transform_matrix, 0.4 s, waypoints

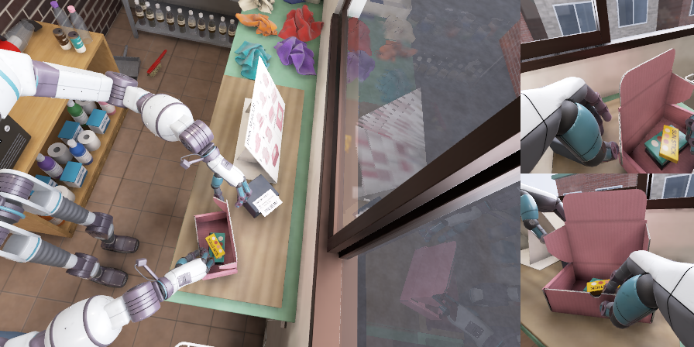R 598 -22 879, 0 60 -80, 96 24 18, 0, tips 24 53 150, 31 70 153, 6 70 153. L 669 163 966, 10 -43 -90, -99 8 -14, 42, tips 22 -28 153, 30 -89 154, 6 -91 154. Base. Camera 730 -200 1949, 3 44 -90, 98 16 11
right matrix: -0.295 0.956 -0.001 0.598 0.764 0.237 0.600 -0.022 0.573 0.176 -0.800 0.879; gripper: 0.000; thumb: 0.024 0.053 0.150; index: 0.031 0.070 0.153; middle: 0.006 0.070 0.153
left matrix: -0.130 -0.987 0.099 0.669 -0.900 0.075 -0.429 0.163 0.415 -0.145 -0.898 0.966; gripper: 0.042; thumb: 0.022 -0.028 0.153; index: 0.030 -0.089 0.154; middle: 0.006 -0.091 0.154
base: 0.000 0.000 0.000

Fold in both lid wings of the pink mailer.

right matrix: -0.289 0.957 -0.008 0.598 0.770 0.237 0.593 -0.021 0.569 0.165 -0.805 0.869; thumb: 0.024 0.068 0.144; index: 0.030 0.057 0.148; middle: 0.006 0.064 0.151
left matrix: -0.049 -0.990 0.134 0.659 -0.817 -0.037 -0.576 0.143 0.575 -0.138 -0.806 0.968; gripper: 0.020; thumb: 0.023 -0.044 0.150; index: 0.030 -0.078 0.152; middle: 0.006 -0.084 0.153
